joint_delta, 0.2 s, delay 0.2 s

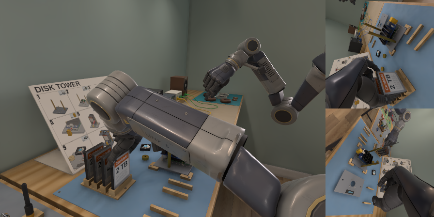R joints 44 37 -34 113 53 -99 -61, 482 -209 207, 45 -14 -88, 30 95 0, 16, tips 16 25 124, 15 69 125, 6 43 74, -10 40 66, -22 39 59. L joints 38 53 -50 66 73 -73 -93, 623 196 103, 47 0 -89, 1 100 0, 42, tips 15 -8 125, 16 -87 125, 6 -44 69, -10 -40 61, -21 -40 56. Torso joints 586. Base. Camera 339 552 362, 41 -87 -27, -90 -43 2

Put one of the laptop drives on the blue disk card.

R500500500500500500500499t501500500i500500500m500500500r500500500l500500500 L500505502503501495506485t502467494i502533494m500500495r500500496l500499497 B500500500
